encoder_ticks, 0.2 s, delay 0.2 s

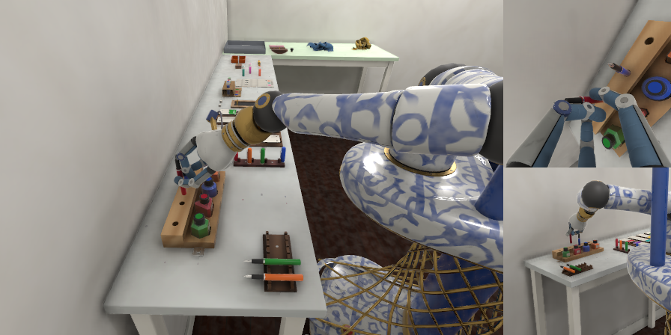R joints -98 78 -81 120 131 42 114, 540 325 123, 74 26 -62, -59 -21 -78, 15, tips 0 20 121, 12 6 146, -12 6 146. Torso joints 529. Base. Camera 193 695 471, 35 -75 -56, -90 -43 2
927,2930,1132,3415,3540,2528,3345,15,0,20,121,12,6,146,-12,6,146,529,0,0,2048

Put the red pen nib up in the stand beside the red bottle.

926,2986,1149,3421,3644,2534,3308,0,0,20,122,7,5,145,-6,5,144,529,0,0,2048
